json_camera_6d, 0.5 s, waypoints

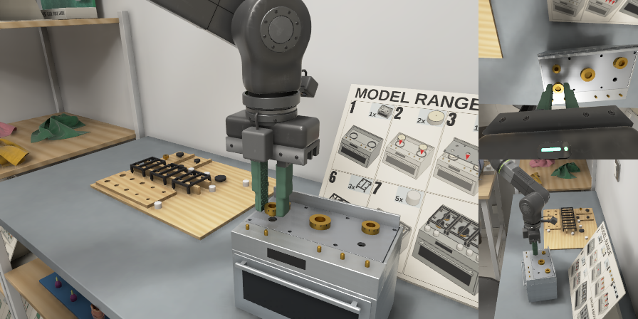R 44 59 508, 4 93 36, 83 17 -53, 21. Base. Camera 393, -4 -93 -36
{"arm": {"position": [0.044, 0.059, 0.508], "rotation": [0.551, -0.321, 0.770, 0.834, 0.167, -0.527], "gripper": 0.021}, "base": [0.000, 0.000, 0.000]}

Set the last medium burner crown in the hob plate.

{"arm": {"position": [0.044, 0.067, 0.511], "rotation": [0.551, -0.321, 0.770, 0.833, 0.167, -0.527], "gripper": 0.011}, "base": [0.000, 0.000, 0.000]}
